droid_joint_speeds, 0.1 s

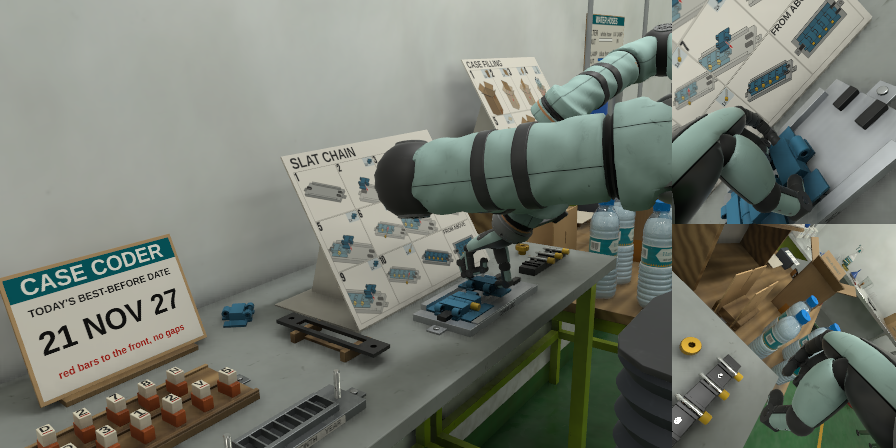R joints 104 70 -96 128 138 -135 -144, 394 -275 132, 0 0 -100, 0 -100 0, 11, tips 15 23 90, 14 56 92, 5 36 62. L joints 86 29 -86 113 75 -108 141, 432 -20 29, 0 0 -100, -100 1 0, 24, tips 14 -14 91, 13 -64 91, 5 -38 52. Torso joints 236. Base. Camera -29 846 395, 65 -71 -25, -74 -67 -5

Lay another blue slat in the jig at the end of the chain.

[0.00, 0.00, 0.00, 0.00, 0.00, 0.00, 0.00, 0.87, 0.000, 0.000, 0.000, 0.000, 0.000, 0.000, 0.000, 0.000, 0.000, -0.05, 0.03, -0.02, -0.01, -0.09, 0.06, -0.05, 0.90, 0.000, 0.000, 0.000, 0.000, 0.000, 0.000, 0.000, 0.000, 0.000, 0.000, 0.000, 0.000, 0.00]
